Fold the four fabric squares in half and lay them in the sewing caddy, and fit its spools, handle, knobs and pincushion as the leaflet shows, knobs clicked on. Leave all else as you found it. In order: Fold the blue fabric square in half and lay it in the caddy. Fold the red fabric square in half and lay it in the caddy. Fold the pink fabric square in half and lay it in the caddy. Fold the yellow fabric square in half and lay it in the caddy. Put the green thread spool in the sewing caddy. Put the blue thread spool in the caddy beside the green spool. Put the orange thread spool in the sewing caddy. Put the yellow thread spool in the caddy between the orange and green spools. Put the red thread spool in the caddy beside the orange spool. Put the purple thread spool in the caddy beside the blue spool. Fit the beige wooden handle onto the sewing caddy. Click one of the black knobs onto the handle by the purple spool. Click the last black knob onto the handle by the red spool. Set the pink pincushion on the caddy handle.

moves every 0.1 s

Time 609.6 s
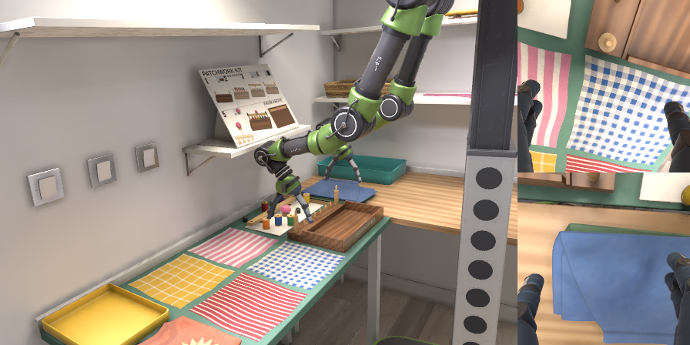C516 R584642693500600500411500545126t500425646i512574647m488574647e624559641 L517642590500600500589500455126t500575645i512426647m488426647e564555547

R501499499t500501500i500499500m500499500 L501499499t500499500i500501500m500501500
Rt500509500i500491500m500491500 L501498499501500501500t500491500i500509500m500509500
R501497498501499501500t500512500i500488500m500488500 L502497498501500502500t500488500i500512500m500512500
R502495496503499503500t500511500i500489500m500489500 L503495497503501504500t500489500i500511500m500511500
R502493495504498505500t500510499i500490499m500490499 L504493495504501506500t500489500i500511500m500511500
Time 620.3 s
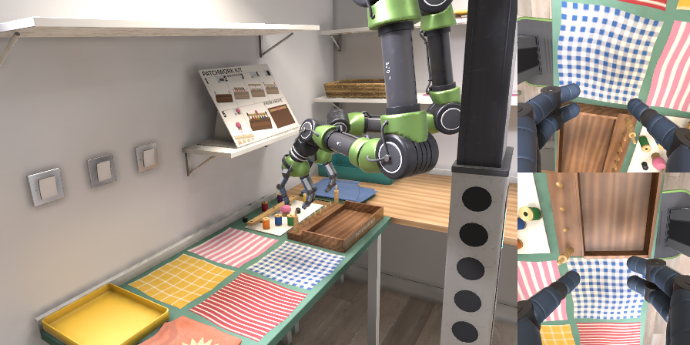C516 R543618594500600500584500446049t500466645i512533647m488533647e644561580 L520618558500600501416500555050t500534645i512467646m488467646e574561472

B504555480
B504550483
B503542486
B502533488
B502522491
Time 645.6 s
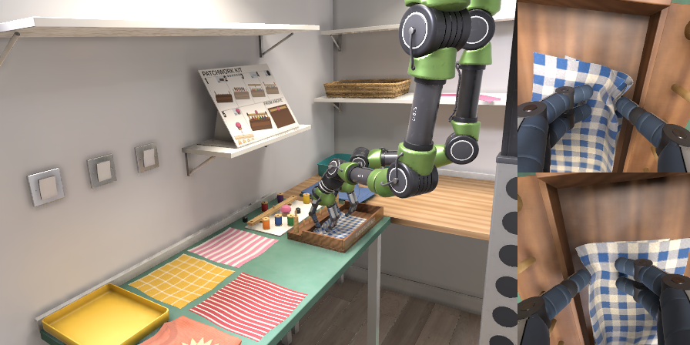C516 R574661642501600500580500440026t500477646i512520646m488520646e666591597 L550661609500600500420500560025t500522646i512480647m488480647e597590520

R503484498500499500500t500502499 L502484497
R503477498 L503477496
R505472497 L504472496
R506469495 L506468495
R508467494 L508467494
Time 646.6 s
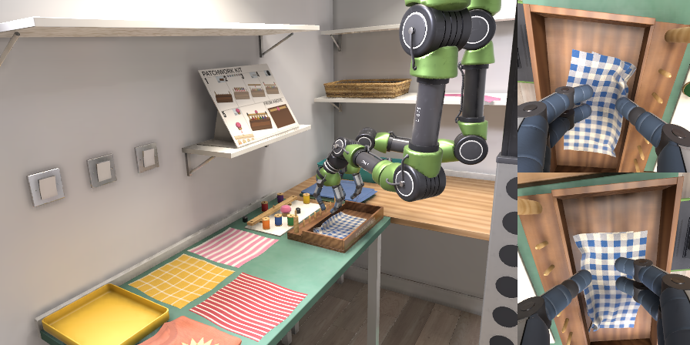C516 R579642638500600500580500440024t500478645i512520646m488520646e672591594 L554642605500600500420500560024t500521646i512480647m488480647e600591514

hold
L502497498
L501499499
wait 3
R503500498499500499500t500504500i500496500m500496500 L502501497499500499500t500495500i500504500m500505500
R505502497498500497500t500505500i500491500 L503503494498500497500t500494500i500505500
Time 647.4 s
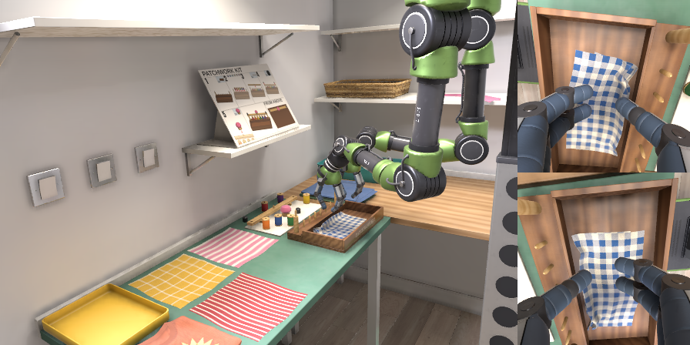C516 R580640638501600500580499440023t500479645i512520646m488519646e673591594 L555640604500600499420501560023t500521646i512481647m488481647e600591514

R509505495496500495500t500505500i500495500m500496500 L505506489496500494500t500494500i500505500m500505500
R512509493494500492500t500505500i500495500m500495500 L507509485494500492500t500494500i500505500m500506500
R516513492492500490500t500505500i500496500 L508513482493500490500i500505500m500505500
R518517491491500489500t500504500m500495500 L509517480492500489500t500491497i500506498m500507498
R518519491492500489500t500504499i500497499m500497499 L509519480492500489500t500499500i500503500m500502500
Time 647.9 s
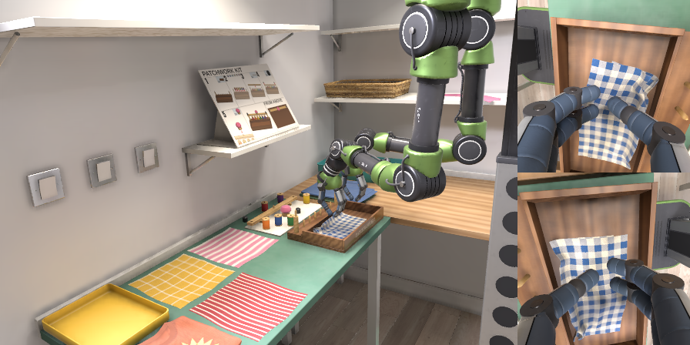C516 R585645635511599491579486441008t500487645i512511647m488513646e671591595 L557645599511599492421514559006t500511646i512488646m488489647e599591514

R516521491492500490500t500511495i500491497m500491497 L509521481493500490500i500501500
R513521493494500491500t500503499i500498499m500498499 L507522484494500491500
R511522494495500493500t500506497i500495498m500495498 L506523487495500493500t500501500
R509523495496500495500t500495503i500504502m500503502 L505523491496500495500
R506524497497500496500 L503523493497500497500
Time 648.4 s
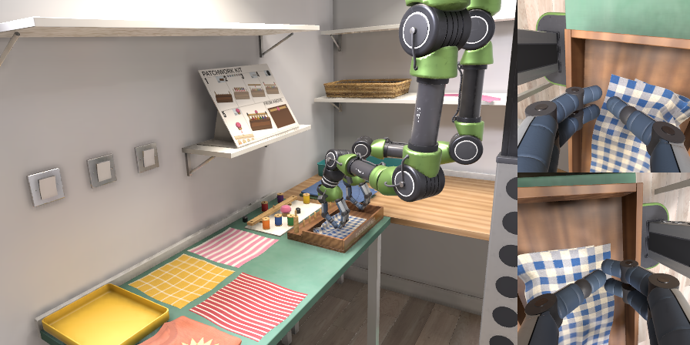C516 R590654632523596483577471443000t500494643i512506645m488507645e669591596 L560654592523596483423529558005t500512645i512490646m488489647e599590514

R504522498 L502522496
R502520499 L501520498
R501516499t500499500 L501516499
R501512499 L501512499
hold
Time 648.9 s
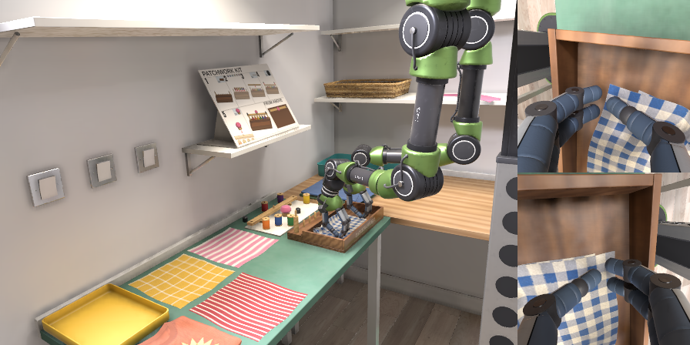C516 R591661632525595481576469443004t500489645i512510647m488510647e668591596 L561662591524595481424531557005t500512645i512490646m488489647e598590515

hold
hold
R500500500
hold
hold
hold
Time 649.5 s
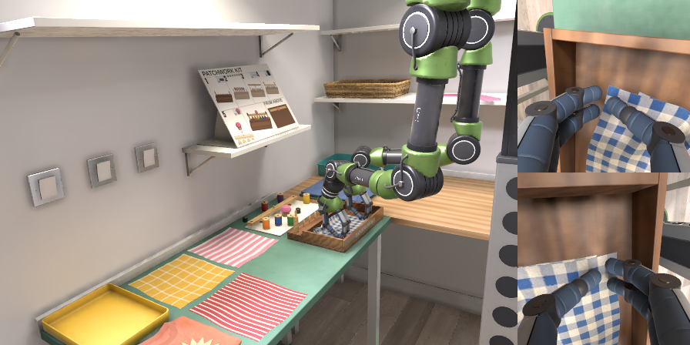C516 R591662632525595481576469443004t500489645i512510647m488510647e668591596 L561662591524595482424530557005t500512645i512490646m488489647e598590515

R501500499 L500500500
L500501500
R501501499
L501501499
L501501499
R500501500 L501501499
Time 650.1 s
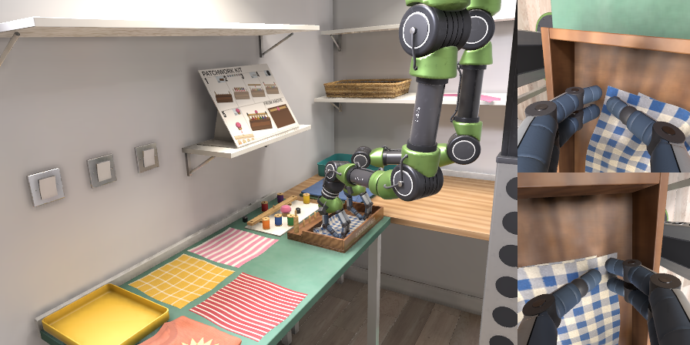C516 R591663632525595481576469443004t500489645i512510647m488510647e668591596 L561663592524595482424530557005t500511645i512490646m488489647e598590515

L501501499
R501502499 L501502499
R501501499
Rt500498501
hold
Lt500502501
hold
Rt500497501 Lt500503502
hold
L500501499
Rt500497502
R500500500 L499501500t500504501
R498501501 L498501501
R496501503t500496501 L496501502t500505502
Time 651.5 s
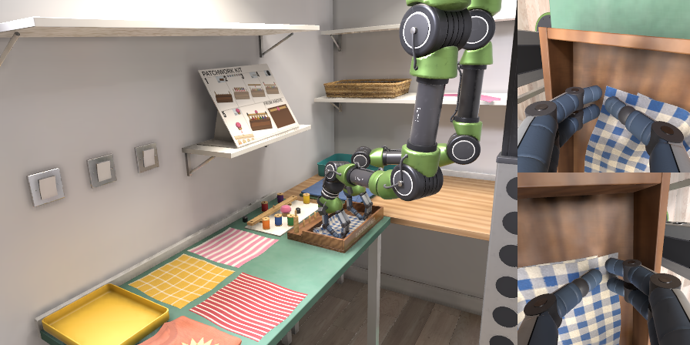C516 R591663632525595481576469443003t500490645i512510647m488510647e667591596 L560663592524595482424530557004t500510645i512490646m488489647e598590516

R495501504 L495500503
R495500504 L495500504t500505502
R495500504t500495502 L495501504t500505502
R495500504t500495502 L495501504
R496500503t500495502 L496501503t500505502
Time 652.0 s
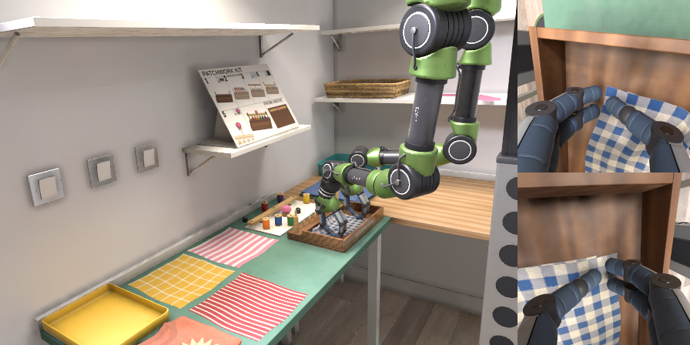C516 R588663634525595481576469443004t500489645i512510647m488510647e665591598 L558663593524595482424530557004t500511645i512490646m488489647e597590518

R497501502 L497500502
Lt500506502
hold
Rt500495502
Lt500505501
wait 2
R500497499501500501500t500494502 L501497499t500504501
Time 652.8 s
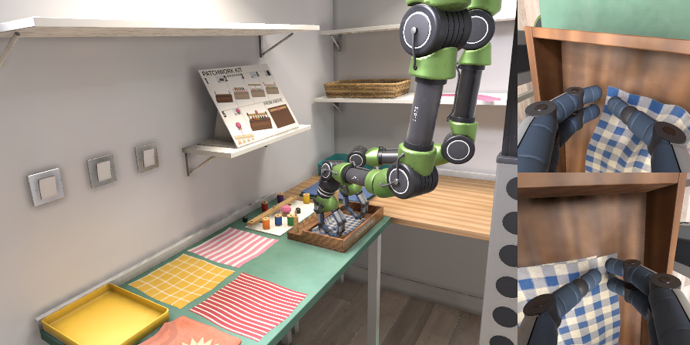C516 R588663634525595481576469443004t500489645i512510647m488510647e664591598 L557663594524595482424530557006t500513646i512490646m488489647e596590519

R501492499502500502500 L501493499501500501500
R501485499503500504500 L501485499503499502500
R502478498504501505500t500499500 L502478499504499504500t500498500
R502471496505501507500t500503499 L503470498505500507500t500496499
R501466492507500509500t500504498 L505467495506500509500
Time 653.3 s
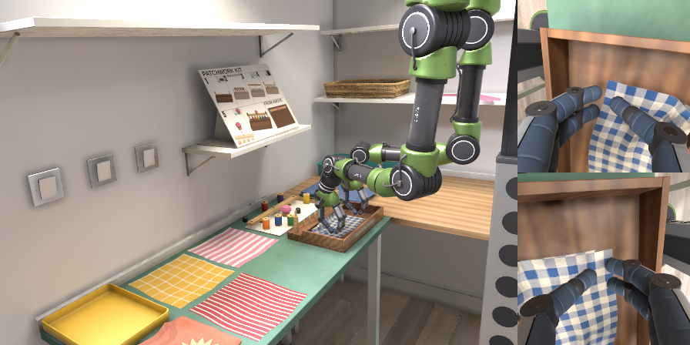C516 R588657634520597485577475442008t500484647i512510647m488510647e669591596 L557657594521597485422525558008t500514646i512490646m488489647e598590515

R500465486508500511500t500504499 L506465493508500510500
R499466480508500512500 L507466490508500511500
R498470477508500511500 L507470490508500511500
R497474476507500510500 L507475489508500510500
R497481479506500508500 L506481491506500508500
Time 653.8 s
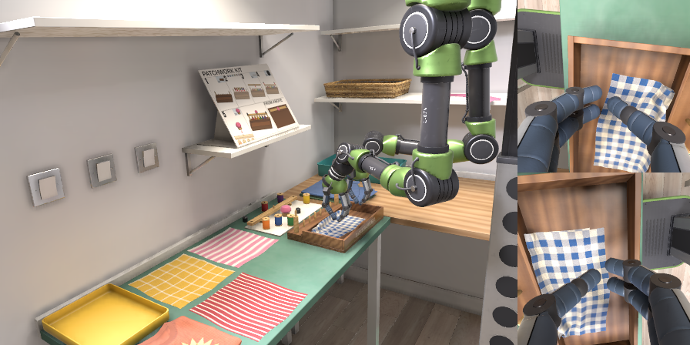C516 R587644627505600496580494440005t500488646i512510647m488510647e680590592 L560644591506600496420507559006t500512646i512490646m488489647e604591503

R498487483504500506500 L505487493505500506500
R499493490 L503492496
hold
hold
hold
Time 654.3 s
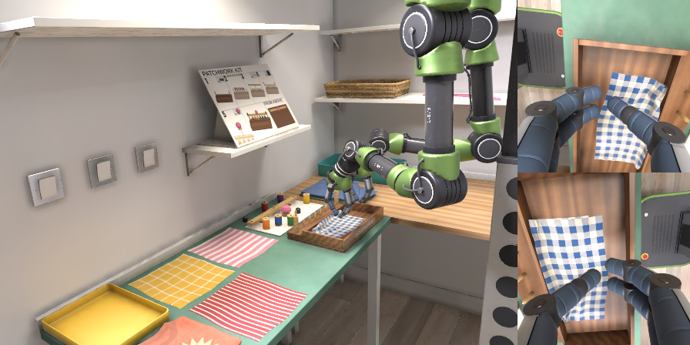C516 R586641623500600500580500440005t500488646i512510647m488510647e684589592 L560641589501600500420500560006t500512646i512490646m488489647e606590498

hold
B500504500
R501499499 B500511500
B500520500
B501528500
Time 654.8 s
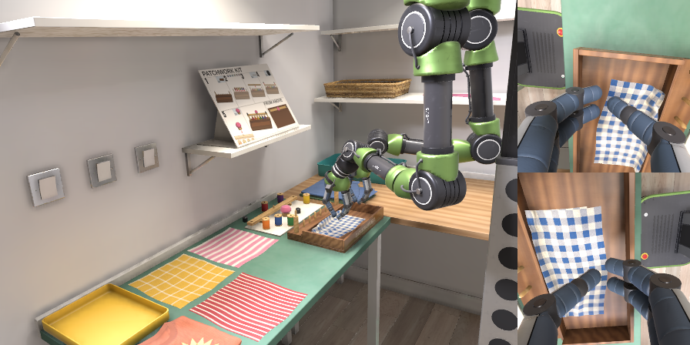C516 R584641621499600499580500440005t500488646i512510647m488510647e681589589 L558641587500600500420500560006t500512646i512490646m488489647e603590495

B501536500
B501543500
B501549499
B501554499
B501558500
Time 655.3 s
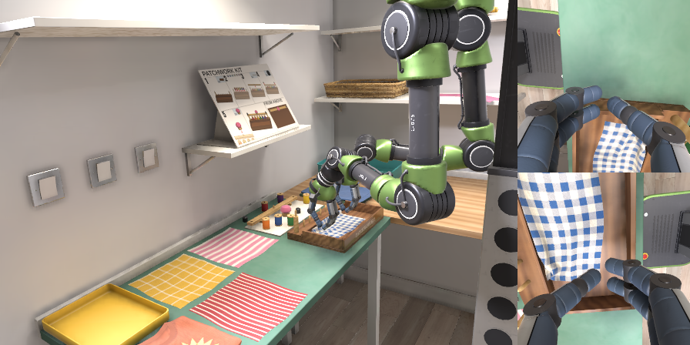C516 R567641599500600500580500440005t500488646i512510647m488510647e666589570 L541641565501600500420500560006t500512646i512490646m488489647e588590476

B501562500
B501565500
B501568500
B502569500
B502569499
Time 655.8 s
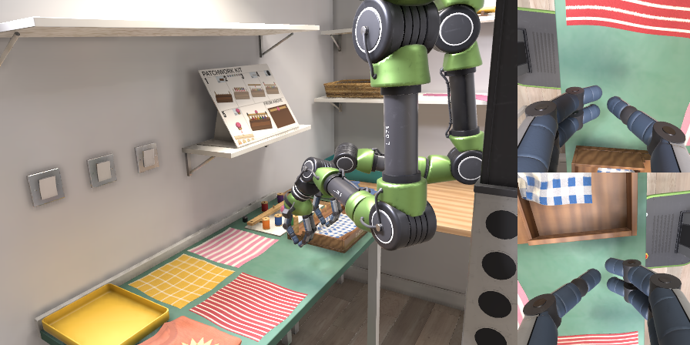C516 R547641573500600500580500440005t500488646i512510647m488510647e644589542 L521641539501600500420500560006t500512646i512490646m488489647e566590448

B502568499
B501566500
B501563500
B501559500
B501555500
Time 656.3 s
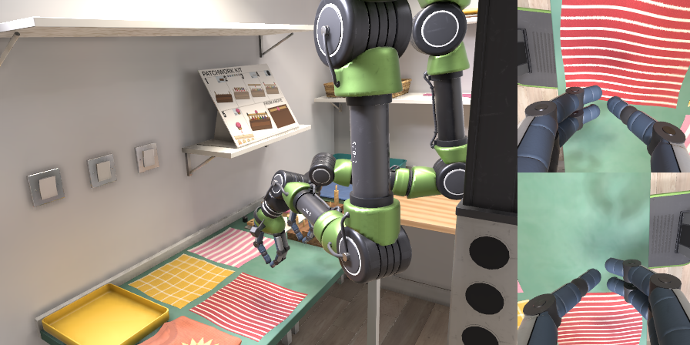C516 R523641542500600500580500440005t500488646i512510647m488510647e623589514 L497641509501600501420500560006t500512646i512490646m488489647e544590420

B501550500
B501543499
B501536499
B501529500
B500521500
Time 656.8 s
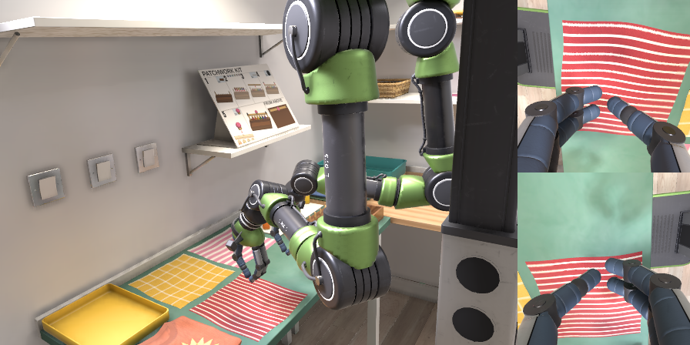C516 R511641527500600500580500439005t500488646i512510647m488510647e609589496 L485641493501600501420500560006t500512646i512490646m488489647e530590403

B500513500
hold
hold
hold
R499501500t500492500i500508500m500508500 L499501500t500508500i500491500m500492500 B500501500
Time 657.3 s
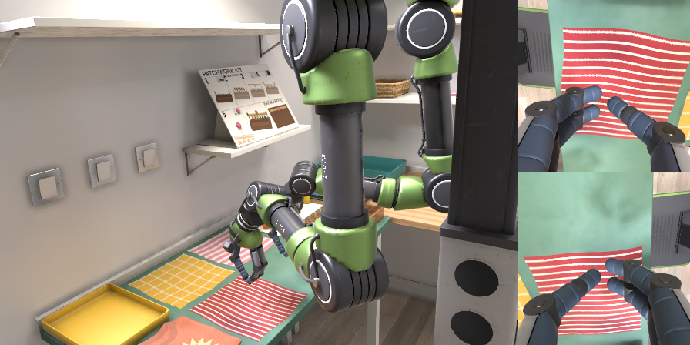C516 R509641525500600500580500439005t500488646i512510647m488510647e607589494 L484641491501600500420500560006t500512646i512490646m488489647e528590400

R495503499t500484500i500517500m500517500 L495503499t500516500i500483500m500483500
R489506498t500479500i500522500m500522500 L490507498t500521500i500479500m500479500
R485510499 L485510498i500484500
R481514500 L481513500
R478517501 L478516501
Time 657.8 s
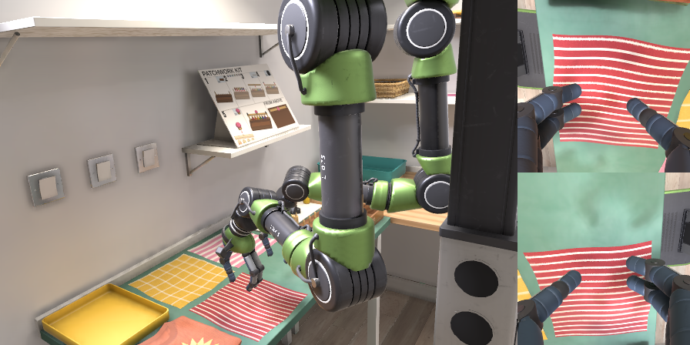C516 R504644525500600500580500439048t500467646i512532647m488532647e603590494 L478644491501600500420501560049t500534646i512468646m488468647e528590401

R475518501 L475518500
R475518500 L475518499500500501500
R477516499500499500500 L476516499
R479514499 L480514499
R485511499 L485511499
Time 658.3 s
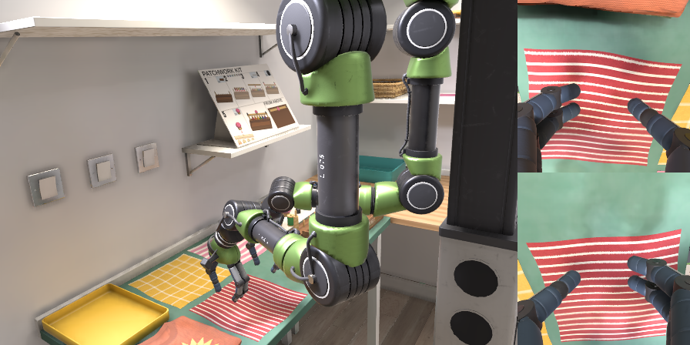C516 R494651525500600500580500440050t500466646i512533647m488533647e593591497 L469651491501600500420500560050t500534646i512467646m488467647e527591406

R489507500 L489507500
R494504500
hold
L500500499
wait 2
R501501500 L500502499
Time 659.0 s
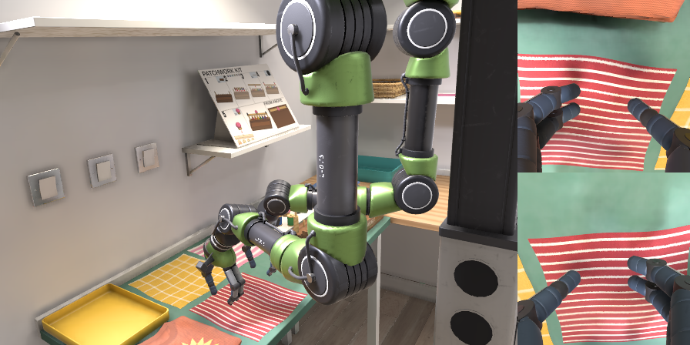C516 R492653525500600500580500440050t500466646i512533647m488533647e590591497 L466653491500600500420500560050t500534646i512467646m488467647e526591407

R501504500 L500505499
R501509500 L500510499499500500500
R502514501 L500514498
R502519501 L499519497
R502522501 L498521497
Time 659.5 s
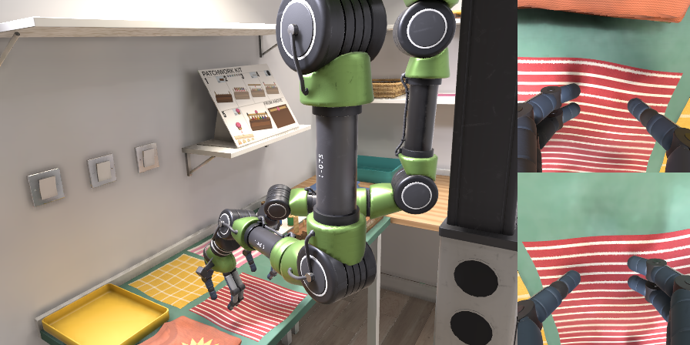C516 R492657526500600500580500440050t500466646i512533647m488533647e590591497 L466657491500600499420500560050t500534646i512467646m488467647e526591408

R502521501 L498522496
R502519500 L499520497
R502514500 L499515497500500500500
R501511500 L500511498
hold
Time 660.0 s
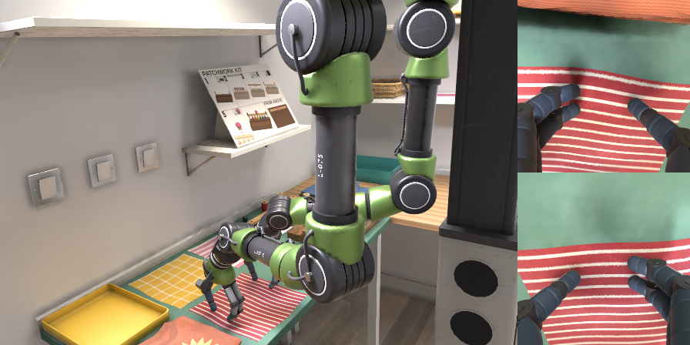C516 R493664526500600500580500440050t500466646i512533647m488533647e589591498 L465665490500600499420501560050t500534646i512467646m488467647e525591408

hold
hold
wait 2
R501500500 L500501499
R501501500 L500502499
L501503500
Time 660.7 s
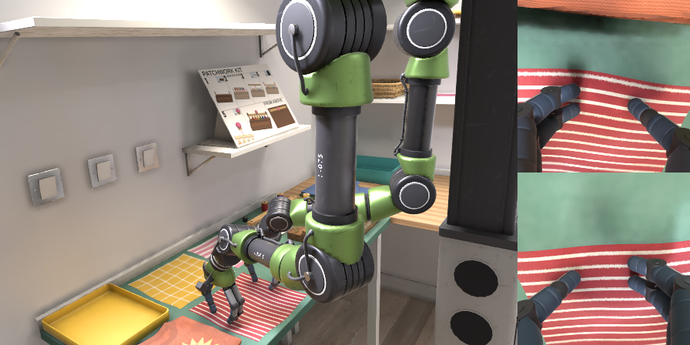C516 R493665526500600500580500440050t500466646i512533647m488533647e589591498 L465666489500600499420501560050t500534646i512467646m488467647e525591409

R501501499 L501503500
R501501499 L501503500
L501503499
R501501500 L501503499
R500501500
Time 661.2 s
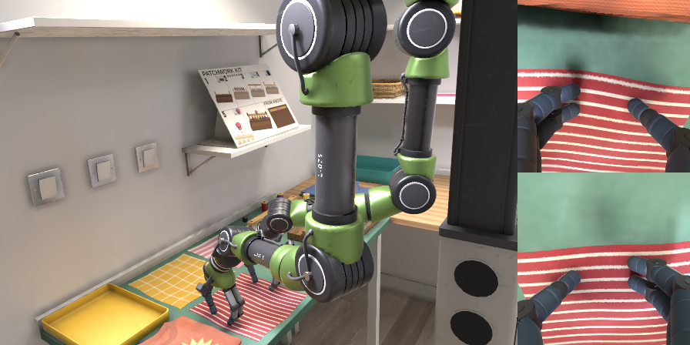C516 R493666526500600500580500440050t500466646i512533647m488533647e589591498 L465667490500600499420501560050t500534646i512467646m488467647e525591409

hold
hold
hold
hold
Rt500505500i500495500m500496500 Lt500496500i500504500m500504500
Rt500506500m500495500 L501502499t500495500i500505500m500505500
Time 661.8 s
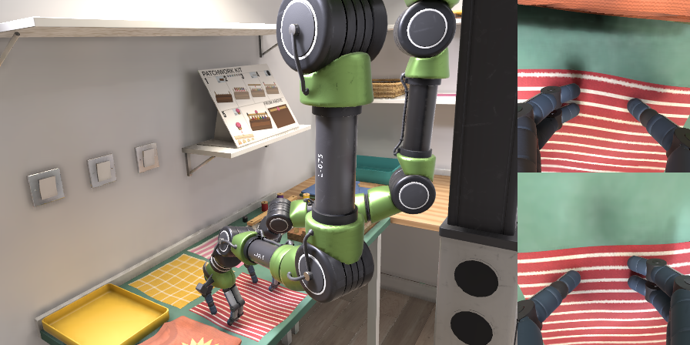C516 R492666526500600500580500440049t500467646i512533647m488533647e589591498 L465667490500600499420501560050t500534645i512467646m488467647e525591409

Ri500495500m500495500
Rt500506500i500494500m500495500 L501501499t500495500i500505500
Rt500506500i500494500m500495500 Lt500495500i500505500m500505500
Rt500506500i500494500m500495500 Lt500495500i500505500m500505500
Rt500506500i500494500m500495500 Lt500495500i500505500m500505500
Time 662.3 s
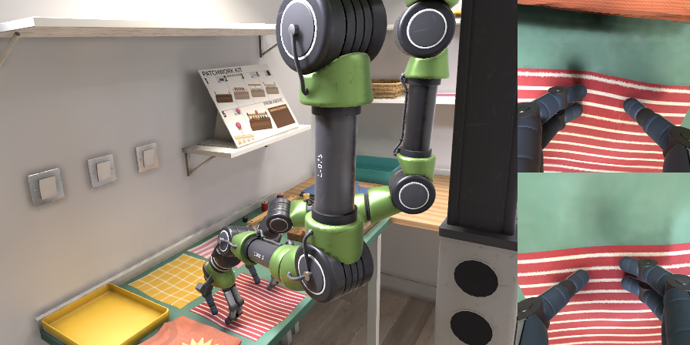C516 R492666526500600500580500440031t500476646i512524647m488525647e589591498 L465667490500600500420500560040t500529646i512475646m488471647e525591409

Rt500506500i500494500m500495500 Lt500495500i500505500m500505500
Rt500506500i500494500m500495500 L502502498t500495500i500505500m500505500
Rt500506500i500494500m500495500 Lt500494500i500505500m500505500
Rt500506500i500494500m500495500 Lt500494500i500505500m500505500
Rt500506500i500494500m500495500 Lt500499500i500505500m500506500
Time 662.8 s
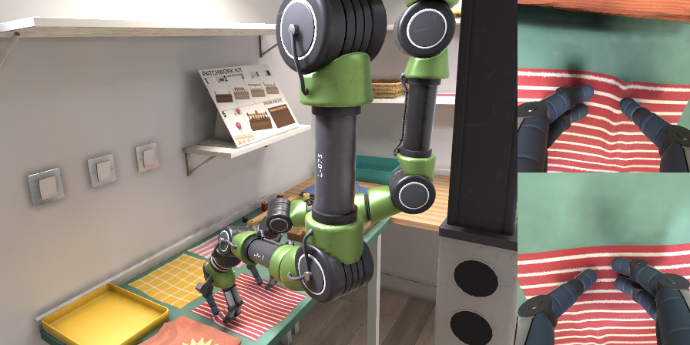C516 R492666526500600500580500440015t500485646i512516647m488518647e589591498 L465667490500600500420500560029t500525646i512482646m488477647e525591409

Rt500506500i500494500m500495500 L502502498i500505500m500505500
Rt500506500i500494500m500495500 Li500505500m500506500
Rt500506500i500494500m500495500 Li500505500m500506500
R501500499t500506500i500494500m500495500 Li500505500m500506500
R501501500t500506500i500494500m500495500 Li500505500m500506499
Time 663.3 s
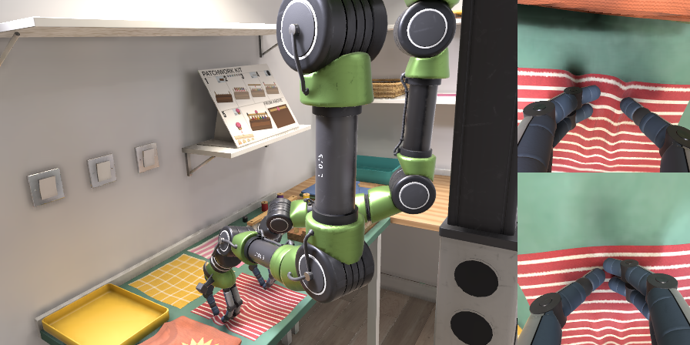C516 R493666526500600500580500440000t500494646i512507647m488511647e589591498 L465667490500600500420500560024t500526646i512489647m488482647e525591409

Rt500505500i500494500m500494500 Li500505500m500501499
R501502500t500504499i500494499m500494500 Li500505500
Rm500494500 Li500505500
Rm500494500 Li500505500
R501502499t500505497m500497498 Li500506500
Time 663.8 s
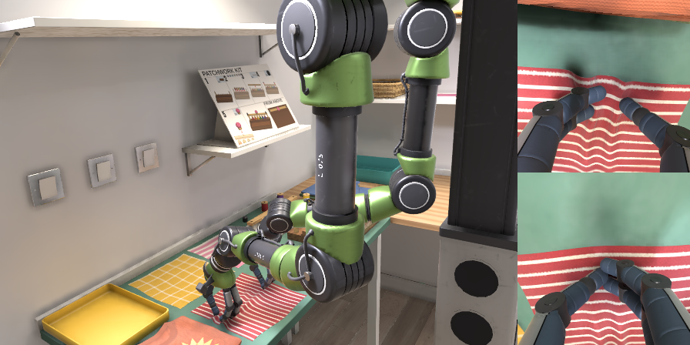C516 R493666526500600500580500440000t500496647i512505648m488506648e589591498 L465667490500600500420500560020t500526646i512494647m488483646e525591409

Rt500512495i500490496m500493496 Lt500498499i500502499
Rt500517491i500485493m500488494 Lt500491498i500506497m500505499
Rt500518490i500484492m500487493 Lt500485495i500510495m500510497
R500501500 L500501499t500483494i500511494m500512496
Ri500485493m500488494 Lt500487495i500509495m500511496
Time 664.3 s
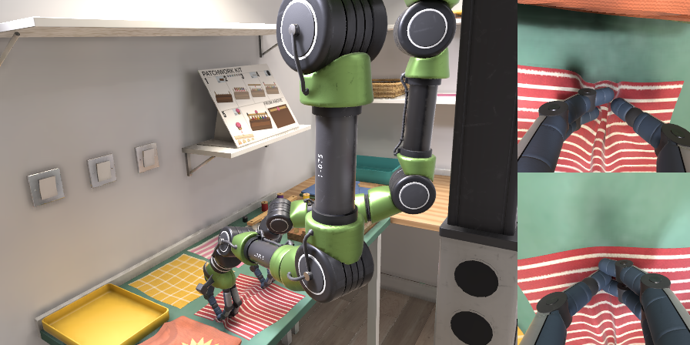C516 R493667526500600500580500440000t500499645i512503647m488504646e589591498 L465667490500600499420501560000t500514642i512503643m488490644e525591409

L501501499i500507497
hold
L501502500t500494498
Lt500493498i500508497m500502500
R500502500 L500502500m500502500
Lm500503500
Lt500492497i500509496
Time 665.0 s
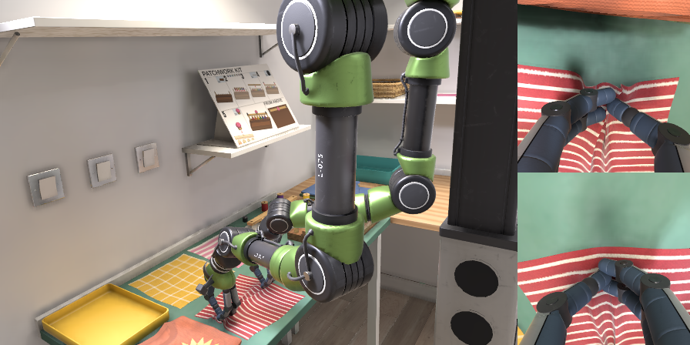C516 R493667526500600500580500440000t500499645i512503647m488504646e589591498 L465667490500600499420500560000t500512642i512503644m488496643e525591409

Lm500504499
R500501500
hold
hold
hold
R501502500 L501501500
hold
L501502500
R500501500
hold
hold
R500502500
hold
hold
R500501500
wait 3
R501502500
hold
hold
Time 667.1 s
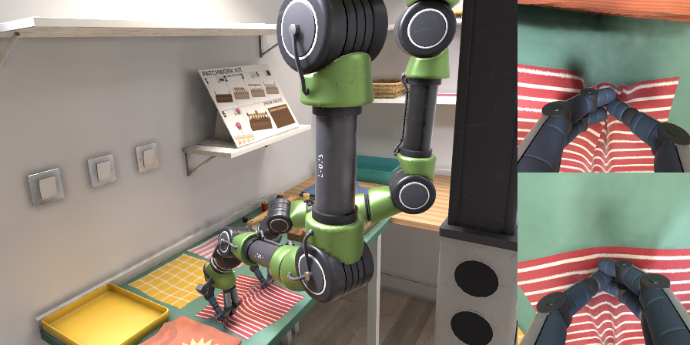C516 R493667526500600500580500440000t500499645i512503647m488504646e589591498 L465667490500600499420501560000t500512642i512503644m488497643e525591409

hold
Lt500494498i500505498m500500499
Lt500506502i500488502m500488503
Lt500519503i500470503m500474504
L501501499t500524503i500466502m500471503
Lt500524502i500464501m500475502
Lt500519501i500470499m500480500
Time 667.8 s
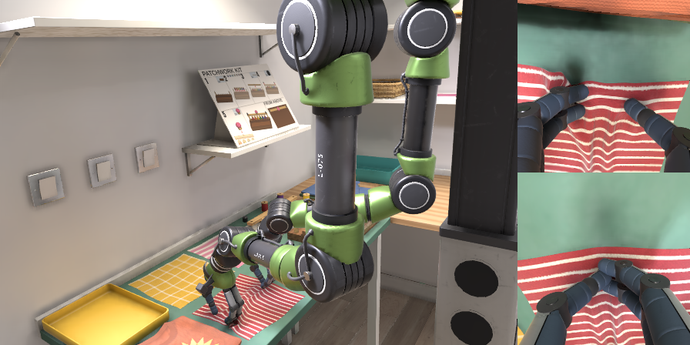C516 R493667526500600500580500440000t500499645i512503647m488504646e589591498 L465667490500600499420500560044t500533645i512471646m488471646e525591409

Lt500514501i500476499m500484500
Li500484499m500487500
R500501500 Lt500504500i500493500m500496500
L500502500t500492499i500510501m500509500
L500501500t500484497i500519500m500516499
